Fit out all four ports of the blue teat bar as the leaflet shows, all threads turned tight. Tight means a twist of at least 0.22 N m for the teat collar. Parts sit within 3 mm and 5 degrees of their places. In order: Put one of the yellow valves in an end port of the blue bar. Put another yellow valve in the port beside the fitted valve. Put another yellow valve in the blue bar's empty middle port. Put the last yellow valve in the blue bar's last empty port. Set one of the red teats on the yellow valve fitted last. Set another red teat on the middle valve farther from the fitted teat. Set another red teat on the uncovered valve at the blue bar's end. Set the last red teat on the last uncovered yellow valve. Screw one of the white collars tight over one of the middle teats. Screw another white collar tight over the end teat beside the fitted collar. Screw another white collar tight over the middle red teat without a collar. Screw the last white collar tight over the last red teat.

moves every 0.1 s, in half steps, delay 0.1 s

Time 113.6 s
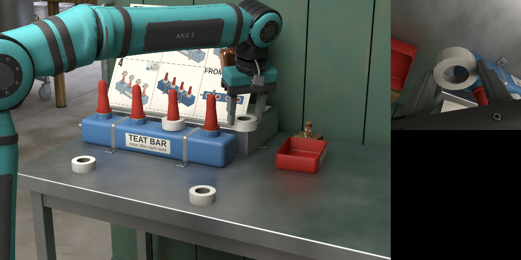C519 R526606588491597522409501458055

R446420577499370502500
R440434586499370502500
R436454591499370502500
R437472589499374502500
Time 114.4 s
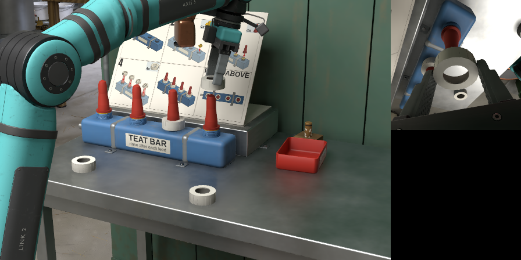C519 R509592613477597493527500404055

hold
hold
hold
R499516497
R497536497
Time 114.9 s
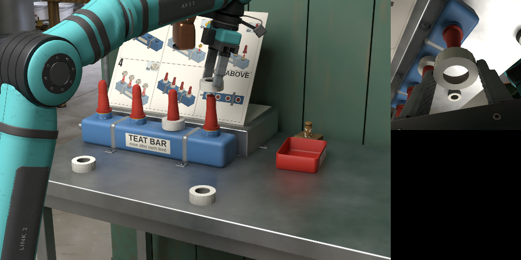C519 R509593613477597492532500405055

R497560497
R496572499
R498574499
R498570499
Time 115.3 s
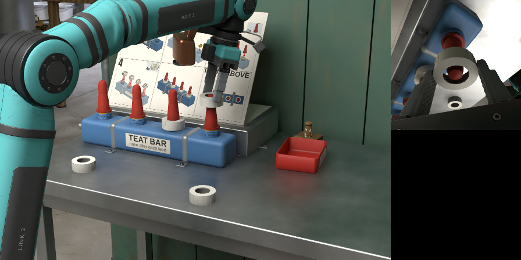C519 R508604613477597492532500405055

R499558497
R497546497
R498532499
R498522499
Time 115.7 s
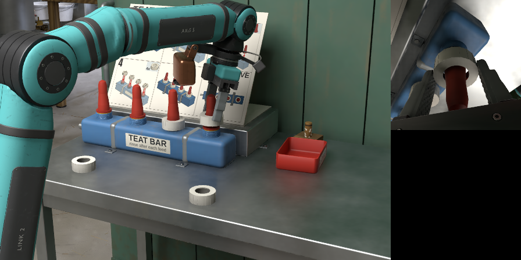C519 R508614613477597492532500405055

R498516499
R498514499
R498510499
R498506499
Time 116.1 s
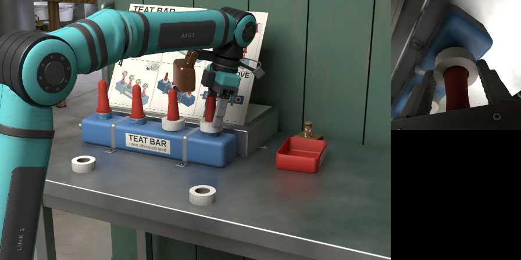C519 R508618613477597492532500405055

hold
R499502497
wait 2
R499504497500546500500
R498504499500594500500
R499504497500628500500
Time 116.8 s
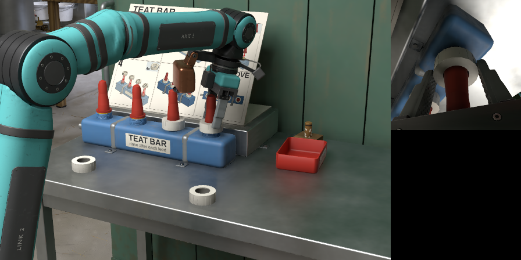C519 R508618613477597494526500404055

R499504497500636500500
R499504497500638500500
R499504497500636500500
R499504497500634500500
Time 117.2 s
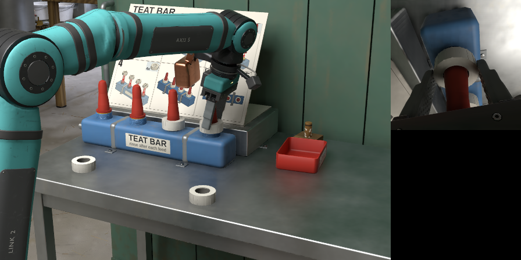C519 R508618613479597512449500414055

R499504497500630500500
R499504497500626500500
R499504497500622500500
R499504497499620502500
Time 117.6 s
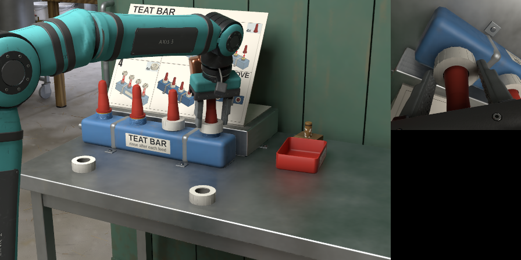C519 R508618614495597524403500477055

R497504497499616502500
R497504497499616502500
R497504497499614502500
R497504497499616502500
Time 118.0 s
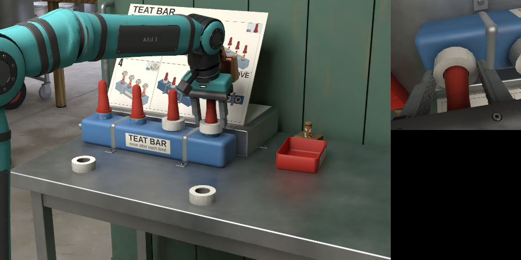C519 R508618613512597522411500547055

R497504497499616502500
R497504497499618502500
R497504497499620502500
R497504497502622501500
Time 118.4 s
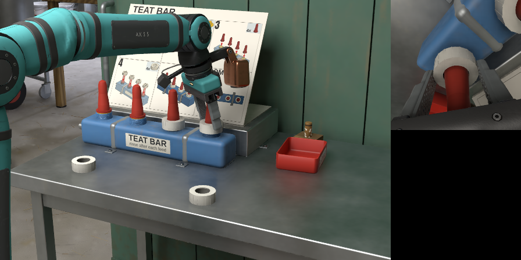C519 R509618613523597509463500593055

R497504497500626500500
R497504497500630500500
R496504499502636501500
R496504499502638501500
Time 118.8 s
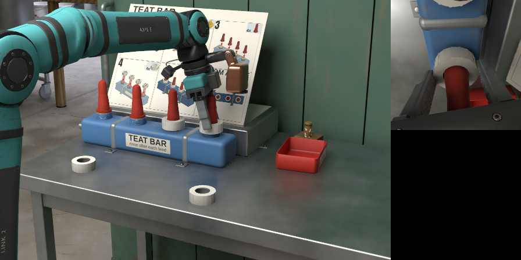C519 R509618613523597491537500593055

R496504499502638501500
R499504497500638500500
R499504497500638500500
R499504497500638500500
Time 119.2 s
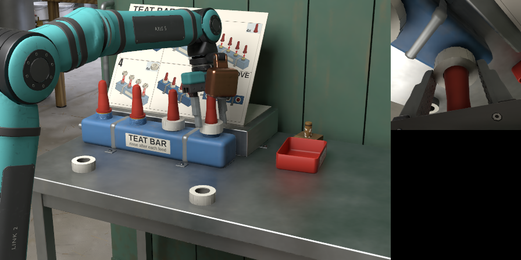C519 R508619613508597478594500534055

R498504499500624500500
R498504499500582500500
R498504499500540500500
hold
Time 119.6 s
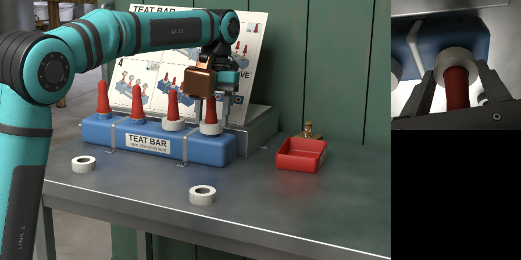C519 R508619613491597478593500462055

hold
hold
R498500499500450500512
R500498500500400500500
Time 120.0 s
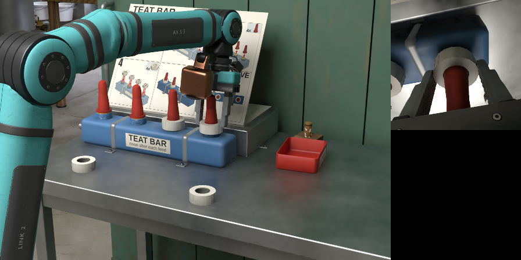C519 R508619613490597478591500457055

R500498500500364500500
R499494497500358500500
R499496497501358498500
R499496497501360498500
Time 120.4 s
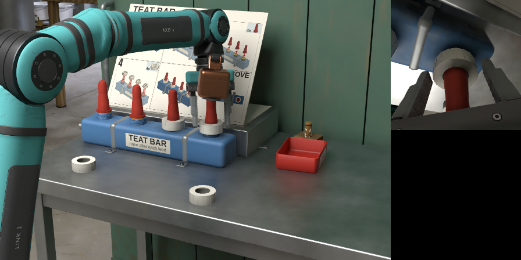C519 R509619613505597477597501525067

R498496499501362498500
R498496499501366498500
R498498499501370498500
R501496498501376498500
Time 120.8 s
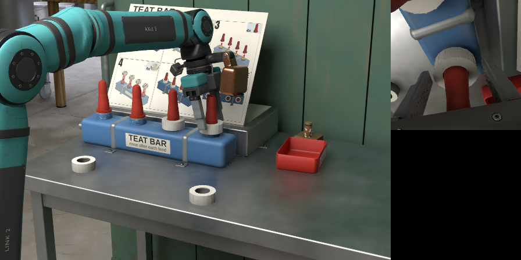C519 R509619613521597489545501589067

R499498497501380498500
R498496499503382499500
R498496499502382501500
R501496498502384501500
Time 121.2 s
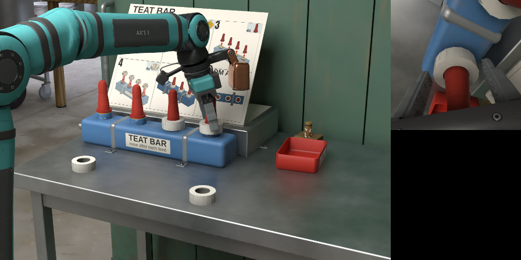C519 R508619613523597506472501596067

R501498498502384501500
R500498500503384499500
R498498499501384498500
R498498499500384500500
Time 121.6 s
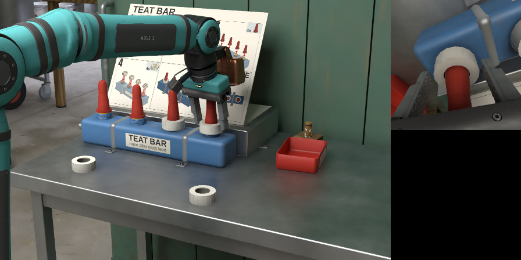C519 R509619613513597520416500553067

R498498499500384500500
R499498497502382501500
R499496497502378501500
R499496497500374500500
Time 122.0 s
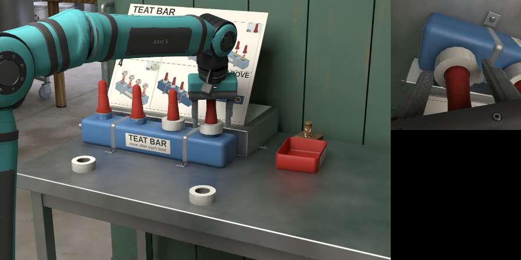C519 R509619613497597524401500485067

R498498499500370500500
R498498499500366500500
R498498499499364502500
R498498499497360501500
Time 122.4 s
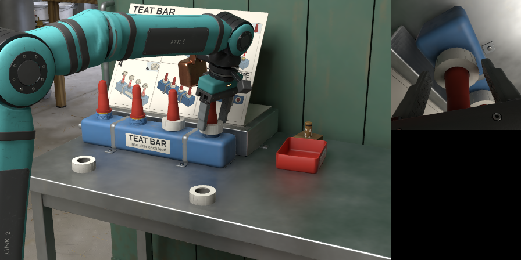C519 R509619613481597515441501419067

R498498499498358499500
R496498499498356499500
R496498499498366499477
R498498499498408499500
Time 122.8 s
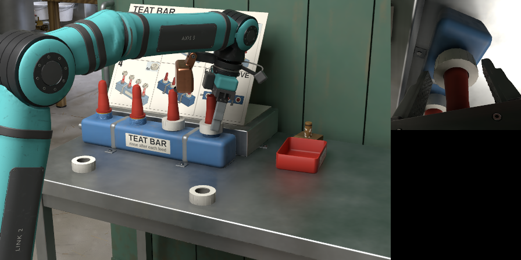C519 R509619613477597495524500403067

R498498499498466499500
R499498497500540500500
R499498497500598500500
R499498497500634500500
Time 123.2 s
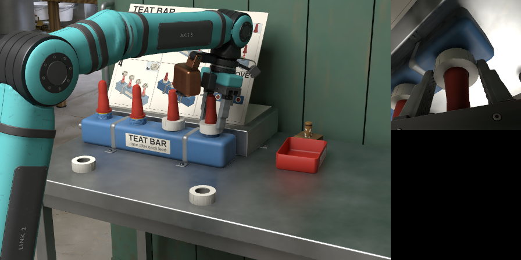C519 R509619613480597488553500415055

R499498497499644502500
R499498497499644502500
R498498499499642502500
R498498499500638500500
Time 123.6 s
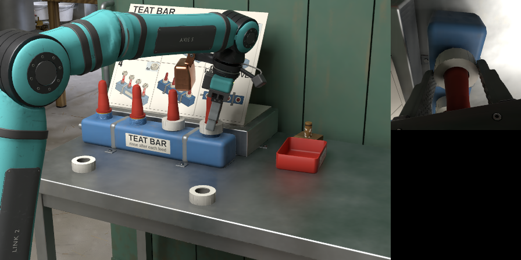C519 R509619613477597507473500404055

R498498499500636500500
R498498499500630500500
R498498499500626500500
R500498500500622500500
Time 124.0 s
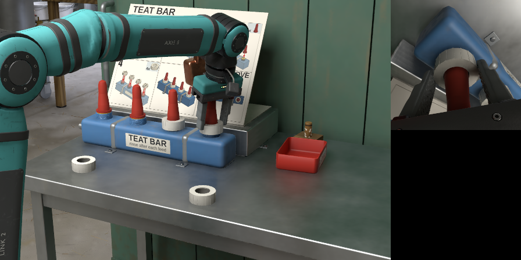C519 R508619613489597522410500456055

R500498500500618500500
R500498500502616501500
R500498500502616501500
R500498500502616501500
